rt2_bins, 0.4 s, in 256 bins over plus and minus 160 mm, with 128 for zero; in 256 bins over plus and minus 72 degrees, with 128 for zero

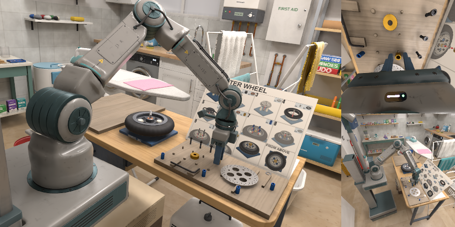R 478 -271 37, 0 0 -100, 100 7 0, 28. Base. Camera -304 -491 482, 82 45 -35, 51 -85 10

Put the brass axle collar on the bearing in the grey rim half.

0 128 128 127 128 128 128 254 128 128 128
